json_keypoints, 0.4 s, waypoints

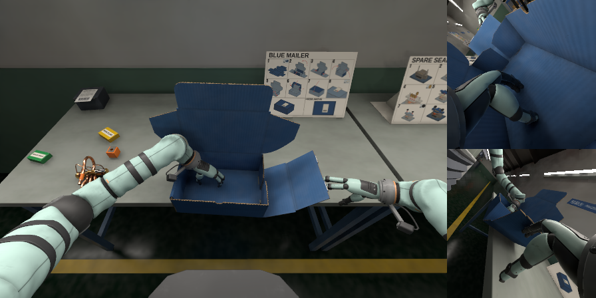R 364 -324 941, 21 46 -86, 35 79 51, 81, tips 13 -11 103, 18 90 104, 4 89 106. L 447 50 865, 1 -1 -100, 9 100 0, 57, tips 13 -5 105, 17 -75 105, 4 -74 105. Base. Head 0 45. Camera 99 -1 1443, 67 0 -75, 0 -100 0
{"right": {"points": [338.1, -379.2, 1044.0, 346.3, -363.7, 915.1, 381.3, -284.3, 966.1], "thumb": [12.5, -10.9, 103.1], "index": [17.8, 89.6, 104.1], "middle": [3.7, 89.0, 105.9]}, "left": {"points": [446.1, 50.7, 984.7, 450.6, 88.6, 864.6, 443.9, 11.6, 864.9], "thumb": [12.8, -4.5, 104.7], "index": [17.3, -74.6, 105.2], "middle": [3.8, -74.1, 105.2]}, "base": [0.0, 0.0, 0.000], "head": [0.000, 0.786]}

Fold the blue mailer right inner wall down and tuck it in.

{"right": {"points": [389.9, -313.9, 1106.1, 393.3, -303.7, 976.4, 413.2, -216.7, 1022.8], "thumb": [12.6, -10.4, 103.3], "index": [18.3, 90.0, 103.6], "middle": [2.9, 90.1, 105.2]}, "left": {"points": [447.2, 51.3, 973.6, 450.6, 89.7, 853.7, 444.2, 13.2, 853.5], "thumb": [13.8, -8.6, 104.9], "index": [18.2, -74.7, 105.2], "middle": [3.2, -81.0, 107.2]}, "base": [-0.1, 0.0, 0.000]}
